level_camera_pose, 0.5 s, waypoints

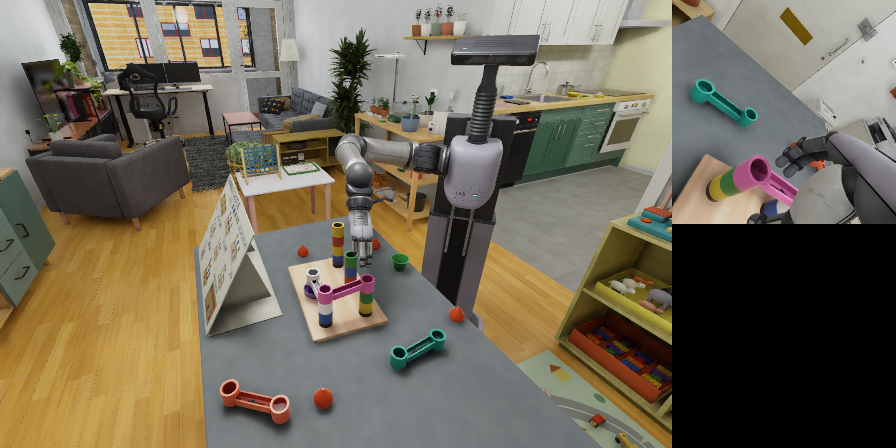R 68 463 654, 0 100 -1, -2 -1 -100, 48, tips 13 9 104, 20 70 105, 5 69 105, -8 34 55. Base. Camera 636, 0 49 87, 100 0 0
R517616414500600499498499400048t500500500i500500500m500500500r500500500 B500500500

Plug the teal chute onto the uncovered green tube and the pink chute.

R517616413500600499498499400048r500500499 B477474597
